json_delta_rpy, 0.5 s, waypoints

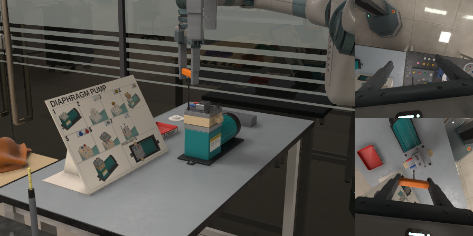R 554 -217 283, 0 0 -100, -63 78 0, 79. L 377 461 533, 0 0 -100, 0 100 0, 128. Base. Camera 205 1347 640, 23 -93 -30, -97 -24 0

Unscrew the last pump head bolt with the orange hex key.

{"right": {"position": {"x": 0.1, "y": -0.3, "z": 6.0}, "rotation": {"roll": 0.1, "pitch": 0.0, "yaw": -19.7}, "grip": 0.55}, "left": {"position": {"x": -0.1, "y": -0.8, "z": 0.1}}, "base": {"forward": 0.1, "left": -0.3, "turn_left": 0.0}}
